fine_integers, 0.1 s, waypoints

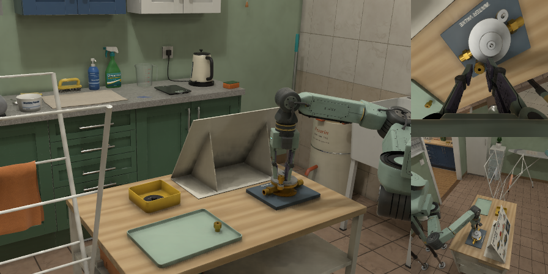R 611 -141 103, 0 0 -100, -83 -55 0, 28. Base. Camera 95 1178 681, 50 -81 -31, -85 -53 3
61143,-14142,10285,-27671,14826,33,2822,0,0,0

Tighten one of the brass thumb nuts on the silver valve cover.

61191,-14087,10205,-31164,3691,-11,2825,7,36,-7
